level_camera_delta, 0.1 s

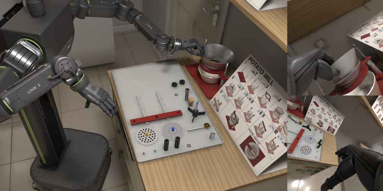R -145 725 670, 0 100 0, 97 0 -22, 81, tips 13 -10 103, 18 89 104, 3 90 105, -11 90 102, -24 88 86. L 291 856 1159, 75 65 -12, -65 76 5, 0, tips 12 -35 103, 19 -44 105, 6 -44 105, -8 -36 47, -18 -35 43. Base. Camera 1012, 0 70 71, 100 0 0

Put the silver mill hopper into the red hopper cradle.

R500500500 L499506500499500497500t505467479i496519490m497518488r500501500l500500500 B500500500
